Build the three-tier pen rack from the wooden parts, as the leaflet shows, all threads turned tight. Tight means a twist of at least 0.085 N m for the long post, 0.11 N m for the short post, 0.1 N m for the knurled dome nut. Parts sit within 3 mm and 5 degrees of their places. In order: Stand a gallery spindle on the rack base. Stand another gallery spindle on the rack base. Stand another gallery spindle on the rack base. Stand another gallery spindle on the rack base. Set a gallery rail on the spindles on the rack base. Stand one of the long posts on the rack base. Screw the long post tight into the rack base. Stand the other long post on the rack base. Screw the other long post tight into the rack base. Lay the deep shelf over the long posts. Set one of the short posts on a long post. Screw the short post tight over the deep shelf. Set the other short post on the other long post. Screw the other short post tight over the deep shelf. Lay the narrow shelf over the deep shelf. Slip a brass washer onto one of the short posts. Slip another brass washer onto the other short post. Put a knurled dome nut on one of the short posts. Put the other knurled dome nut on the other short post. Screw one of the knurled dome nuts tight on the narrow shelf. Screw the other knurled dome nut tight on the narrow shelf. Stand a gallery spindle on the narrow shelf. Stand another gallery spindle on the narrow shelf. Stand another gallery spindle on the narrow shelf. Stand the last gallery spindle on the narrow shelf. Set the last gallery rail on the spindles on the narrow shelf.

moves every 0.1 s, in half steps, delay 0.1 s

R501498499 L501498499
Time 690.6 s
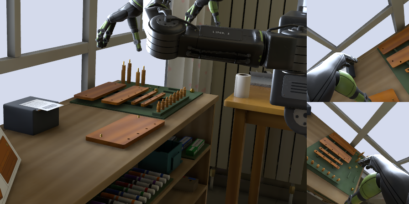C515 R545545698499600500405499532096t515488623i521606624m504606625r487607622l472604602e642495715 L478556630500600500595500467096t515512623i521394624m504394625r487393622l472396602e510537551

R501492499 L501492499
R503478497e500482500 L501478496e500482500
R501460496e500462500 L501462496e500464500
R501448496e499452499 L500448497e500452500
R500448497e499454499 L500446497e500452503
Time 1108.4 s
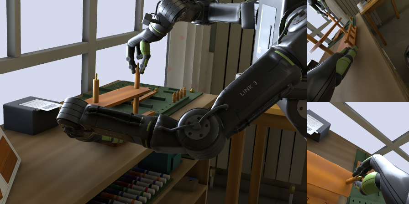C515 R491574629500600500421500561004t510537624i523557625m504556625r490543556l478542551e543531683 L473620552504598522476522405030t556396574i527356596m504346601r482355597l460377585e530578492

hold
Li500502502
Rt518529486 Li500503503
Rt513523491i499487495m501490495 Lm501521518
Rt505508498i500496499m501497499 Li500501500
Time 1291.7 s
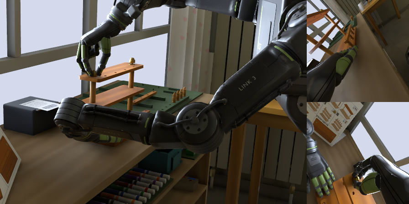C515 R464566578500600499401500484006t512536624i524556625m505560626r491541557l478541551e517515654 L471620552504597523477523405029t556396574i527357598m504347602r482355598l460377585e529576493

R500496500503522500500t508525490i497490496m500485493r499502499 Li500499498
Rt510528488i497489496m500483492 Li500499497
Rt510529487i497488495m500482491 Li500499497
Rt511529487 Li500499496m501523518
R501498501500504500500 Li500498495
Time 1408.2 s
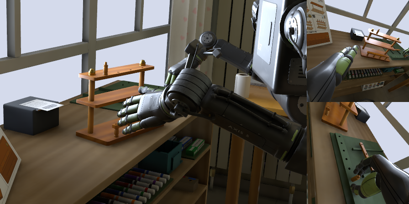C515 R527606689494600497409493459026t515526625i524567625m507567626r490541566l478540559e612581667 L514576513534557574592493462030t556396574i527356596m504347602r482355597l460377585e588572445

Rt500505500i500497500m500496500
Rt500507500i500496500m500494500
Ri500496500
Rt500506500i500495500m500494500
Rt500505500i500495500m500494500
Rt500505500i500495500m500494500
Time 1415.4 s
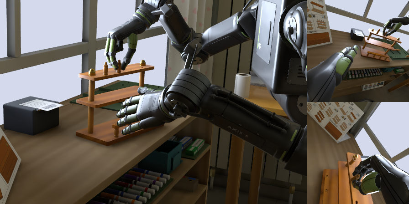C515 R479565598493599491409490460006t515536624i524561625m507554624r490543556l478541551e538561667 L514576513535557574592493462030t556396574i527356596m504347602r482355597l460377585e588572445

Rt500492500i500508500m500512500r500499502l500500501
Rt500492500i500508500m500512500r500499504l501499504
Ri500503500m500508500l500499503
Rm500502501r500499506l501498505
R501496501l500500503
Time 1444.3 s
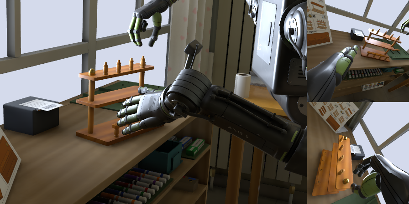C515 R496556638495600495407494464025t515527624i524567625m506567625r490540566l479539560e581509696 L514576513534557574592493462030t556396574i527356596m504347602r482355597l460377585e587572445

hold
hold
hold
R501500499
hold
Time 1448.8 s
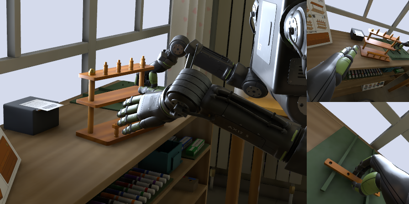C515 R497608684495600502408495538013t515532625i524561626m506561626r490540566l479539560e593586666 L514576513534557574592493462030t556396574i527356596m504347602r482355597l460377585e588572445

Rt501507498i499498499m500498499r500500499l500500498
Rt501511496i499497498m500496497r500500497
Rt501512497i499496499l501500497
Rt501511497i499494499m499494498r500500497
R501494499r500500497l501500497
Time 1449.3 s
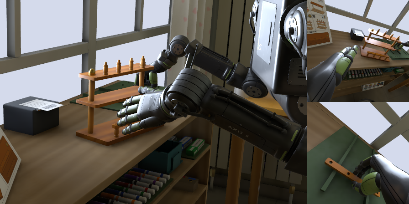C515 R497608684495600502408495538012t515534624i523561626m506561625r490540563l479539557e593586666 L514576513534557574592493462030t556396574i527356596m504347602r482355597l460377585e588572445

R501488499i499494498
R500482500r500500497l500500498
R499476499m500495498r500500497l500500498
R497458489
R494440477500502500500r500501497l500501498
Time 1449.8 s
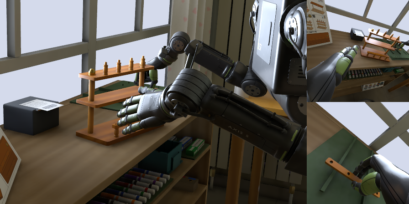C515 R497602683495600502408495538012t515534624i523561625m506560625r490540559l479540554e591585668 L514576513534557574592493462030t556396574i527356596m504347602r482355597l460377585e588572445

R493424462501506499500
R491414452501506499500
R491410446500506500500t500511497r500501499l500501499
R490410445500508500500
R488410444500508500500e425458528
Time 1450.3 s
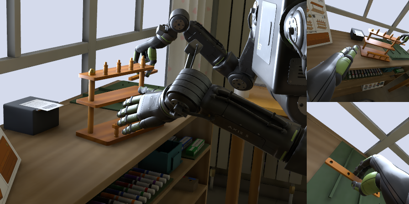C515 R495580671495600502410495544012t515534624i523560625m506560625r490541557l478541552e577580672 L514576513534557574592493462030t556396574i527356596m504347602r482355597l460377585e587572445

R490412442500506500500r499501499l500501499e431432544
R489422434499506499500e433418546
R488436424499506499500e427420532
R487454420499506499500e427430515
R485468418500506500500e432422515
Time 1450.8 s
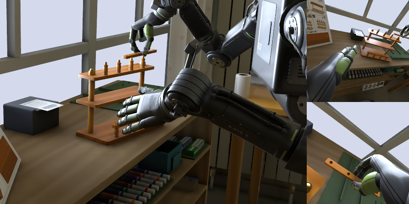C515 R491562652496600503413495549012t514534624i523560625m506560625r490542556l478542551e558561681 L514576513535557574592493462030t556396574i527356596m504347602r482355597l460377585e588572445

R487472420499506501500e438410515
R488474424497504500500e442404508
R488476424497504500500e438402492
R488476418497506500500e432402478
R486478411497506500500e428406462
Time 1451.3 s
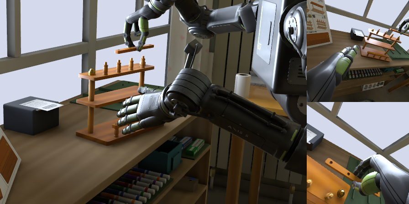C515 R488556631496600503416495554012t514534624i523560625m506560625r490542556l478542551e540536681 L514576513535557574592493462030t556396574i527356596m504347602r482355597l460377585e588572445

R485478404500506500500e425410448
R484482400500506500500e426420430 Le500498500
R484488405499506501500e436438428
R488498418499504501500e448458430
R495510445500502500500e468470452
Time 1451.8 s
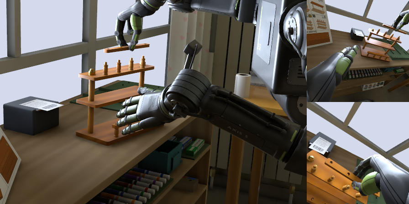C515 R483553606496600503419495559012t514534624i523560625m506560625r490542556l478542551e522517663 L513576513535557574592493462030t556396574i527356596m504347602r482355597l460377585e587572445

R500524475e487484479
R500522497e499494496
Re501498501
hold
hold
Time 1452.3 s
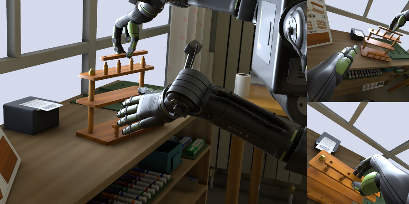C515 R483557602497600503419495559012t514534624i523560625m506560625r490542556l478542551e521515661 L514576513535557574592493462030t556396574i527356596m504347602r482355597l460377585e588572445

hold
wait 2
R504498504
hold
hold
R501498501
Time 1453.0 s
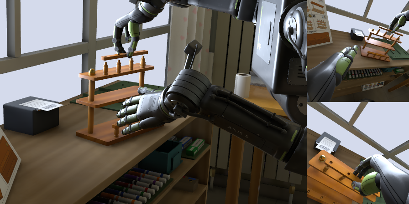C515 R483557603497600503419495559012t514534624i523560625m506560625r490542556l478542551e521515661 L514576513535557574592493462030t556396574i527356596m504347602r482355597l460377585e588572445

Ri500496499r500501500
hold
Re501492501
R501500501499500499500e503488503
R501500501497500497500e504486504
R501500501497500497500e504486504
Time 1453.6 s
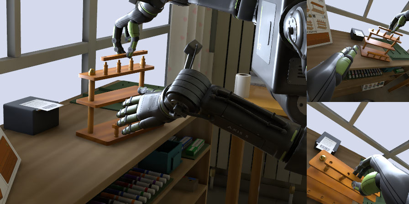C515 R483557603498600502419497559012t515534624i524561625m506560625r490543556l478542551e522513661 L514576513534557574592493462030t556396574i527356596m504347602r482355597l460377585e588572445

R501500501e504486504
R501500501499498499500e504490504
Re503494503
hold
hold
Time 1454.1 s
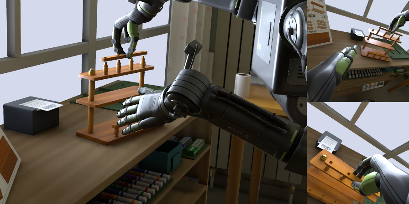C515 R483557602499600501419498558012t515534624i524561625m506560625r490543556l478542551e522511662 L514576513535557574592493462030t556396574i527356596m504347602r482355597l460377585e588572445

R503500503e503492503
R503500503499500501500e504486501
R504500501500500503500e503486500
Re503484500
hold
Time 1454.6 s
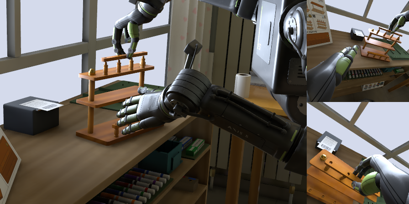C515 R483558603498600501419497558012t515534624i524561625m506560625r490543556l478542551e523508662 L514576513534557574592493462030t556396574i527356596m504347602r482355597l460377585e588572445

R501500501e503484497
R501502501e503486500
R501500501e501488496
R503502503e501494499
R503504503
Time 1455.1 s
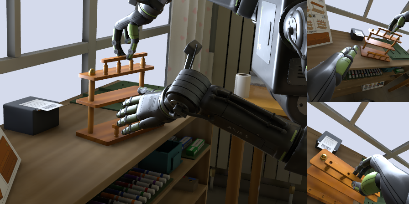C515 R483559602498600501418497558012t515534624i524561625m506560625r490543556l478542551e524505662 L514576513535557574592493462030t556396574i527356596m504347602r482355597l460377585e588572445

hold
hold
hold
R501500501
R501504501
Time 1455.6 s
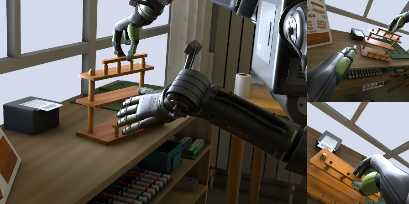C515 R483559603498600501419497558012t515534624i524561625m506560625r490543556l478542551e524505662 L514576513535557574592493462030t556396574i527356596m504347602r482355597l460377585e588572445

R503506500
R503504500t500508497i499496499m500496498
Rt500503499i500499499m500499499
Rt500499500i500501500m500501500
Rt500497500i500504500m500503500
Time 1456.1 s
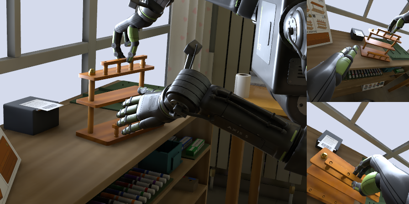C515 R483560602498600501419497558013t515533624i524561625m506561625r490543556l478542551e523506661 L514576513534557574592493462030t556396574i527356596m504347602r482355597l460377585e588572445

Rt500495500i500505500m500505500
Rt500491500i500508500m500508500r500500503l501498503
R503498503t500494500i500504500m500505500r500499504l500499503
Ri500502500r500498507l500499504
Rr500499504l500499502
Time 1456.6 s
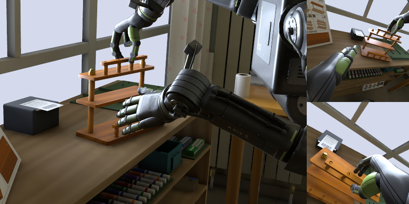C515 R483560602498600501419497558028t514525624i524568625m506569625r490542560l478541554e523506662 L514576513535557574592493462030t556396574i527356596m504347602r482355597l460377585e588572445

R501494501t501500500r500501504l501498504
R501490501r500500502
R501482501r500500502l501499504
R503470503t500494500i500506500m500506500l500500502
R507452504t500487500i500513500m500513500r500499501e514458500
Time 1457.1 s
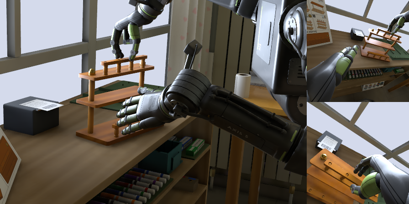C515 R483557603498600501418497558030t515524624i524569625m506570625r490541564l479539559e524504662 L514576513535557574592493462030t556396574i527356596m504347602r482355597l460377585e588572445

R514438508r500499501e524444504
R536434518i500508500e537442517
R560440531r500500501e551446531
R578456540e564448540
R587474546e565470547
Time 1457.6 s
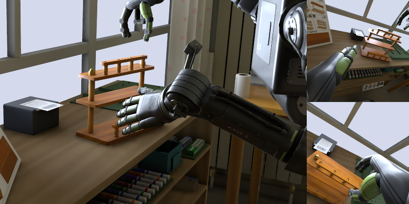C515 R494542608497600501418497558054t515512624i524582625m506582625r490540566l478539559e535489668 L514576513535557574592493462030t556396574i527356596m504347602r482355597l460377585e588572445

R585484544e561484546
R575488540e561484540
R560488531e551488531
R543492522e534498522
R523496511
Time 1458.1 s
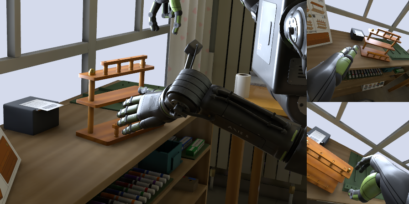C515 R512539618497600501419497558055t515512624i524582625m506582625r490541566l478539559e550486677 L514576513534557574592493462030t556396574i527356596m504347602r482355597l460377585e588572445

R507498504
hold
hold
hold
hold
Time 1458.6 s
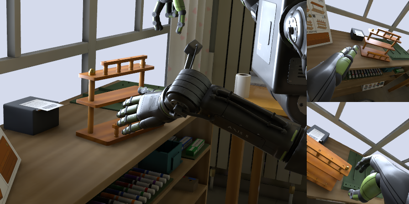C515 R513539618498600502419497558055t515512624i524582625m506582625r490540566l478539559e550486678 L514576513534557574592493462030t556396574i527356596m504347602r482355597l460377585e588572445

hold
hold
hold
hold
hold
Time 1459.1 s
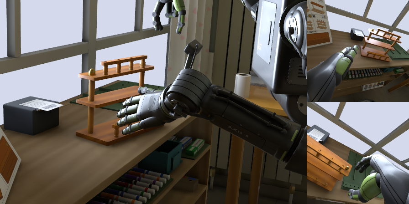C515 R513539618498600502419497558055t515512624i524582625m506582625r490540566l478539559e550486678 L514576513534557574592493462030t556396574i527356596m504347602r482355597l460377585e588572445

done
